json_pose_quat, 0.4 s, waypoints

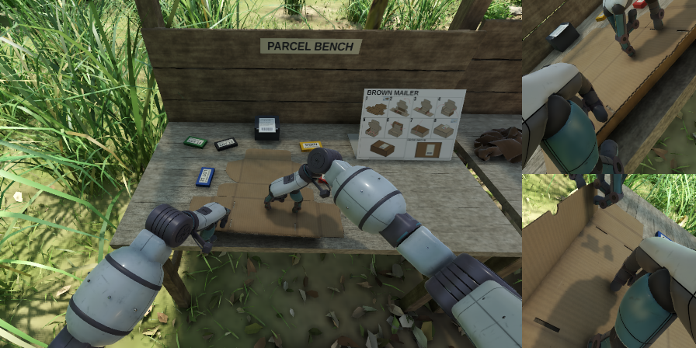R 665 -75 22, 0 1 -100, 9 100 1, 49, tips 23 10 153, 21 105 155, 9 54 91. L 552 143 38, 7 -3 -100, -90 43 -7, 17, tips 24 -32 133, 26 -84 135, 8 -54 93. Base. Head 0 46. Camera 110 1 766, 70 0 -72, 0 -100 0
{"right": {"position": [0.665, -0.075, 0.022], "rotation": [0.001, 0.044, 0.999, 0.004], "gripper": 0.049, "thumb": [0.023, 0.010, 0.153], "index": [0.021, 0.105, 0.155], "middle": [0.009, 0.054, 0.091]}, "left": {"position": [0.552, 0.143, 0.038], "rotation": [0.021, -0.531, 0.847, -0.028], "gripper": 0.017, "thumb": [0.024, -0.032, 0.133], "index": [0.026, -0.084, 0.135], "middle": [0.008, -0.054, 0.093]}, "base": [0.000, 0.000, 0.000], "head": [0.000, 0.799]}

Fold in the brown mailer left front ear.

{"right": {"position": [0.663, -0.077, 0.006], "rotation": [-0.002, 0.041, 0.999, 0.007], "gripper": 0.048, "thumb": [0.022, 0.012, 0.153], "index": [0.022, 0.105, 0.155], "middle": [0.009, 0.054, 0.090]}, "left": {"position": [0.602, 0.146, 0.051], "rotation": [0.018, -0.528, 0.849, -0.023]}, "head": [-0.002, 0.799]}
